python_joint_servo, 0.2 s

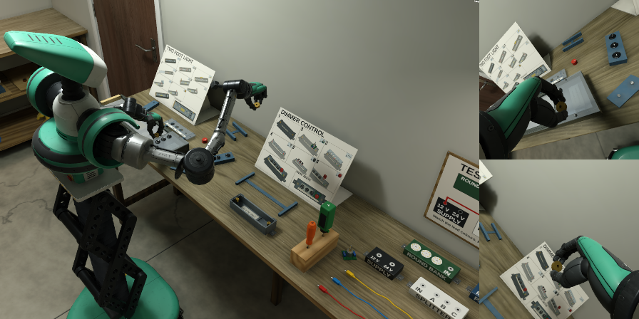R joints 71 61 -51 99 64 -60 12, 594 -281 1289, 35 -3 -94, 88 34 32, 18, tips 15 29 124, 24 61 125, 6 63 125, -10 43 56, -22 42 51. L joints 11 41 -39 131 7 -88 60, 387 148 1011, 3 0 -100, -99 -16 -3, 17, tips 16 -30 125, 24 -61 126, 6 -62 124, -10 -43 56, -22 -42 51. Torso joints 429. Base. Camera -494 -1367 2232, 53 57 -62, 74 -67 2
right.servo_j([1.235, 1.072, -0.895, 1.725, 1.123, -1.041, 0.204])
right.gripper.move(0.018)
right.move_thumb(0.015, 0.029, 0.124)
right.move_index(0.024, 0.061, 0.125)
right.move_middle(0.006, 0.063, 0.125)
right.move_ring(-0.010, 0.043, 0.056)
right.move_little(-0.022, 0.042, 0.051)
left.servo_j([0.193, 0.722, -0.678, 2.283, 0.114, -1.531, 1.053])
left.gripper.move(0.017)
left.move_thumb(0.016, -0.030, 0.125)
left.move_index(0.024, -0.061, 0.126)
left.move_middle(0.006, -0.062, 0.124)
left.move_ring(-0.010, -0.043, 0.056)
left.move_little(-0.022, -0.042, 0.051)
torso.move(0.429)
base.move(0.000, 0.000, 0.000)

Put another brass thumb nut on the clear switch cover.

right.servo_j([1.236, 1.072, -0.895, 1.727, 1.122, -1.041, 0.205])
right.gripper.move(0.003)
right.move_thumb(0.016, 0.038, 0.122)
right.move_index(0.023, 0.058, 0.124)
right.move_middle(0.006, 0.059, 0.124)
right.move_ring(-0.011, 0.042, 0.057)
left.servo_j([0.188, 0.712, -0.685, 2.280, 0.108, -1.547, 1.061])
left.gripper.move(0.002)
left.move_thumb(0.018, -0.043, 0.121)
left.move_index(0.022, -0.053, 0.123)
left.move_middle(0.006, -0.057, 0.122)
left.move_ring(-0.011, -0.043, 0.056)
left.move_little(-0.021, -0.041, 0.052)
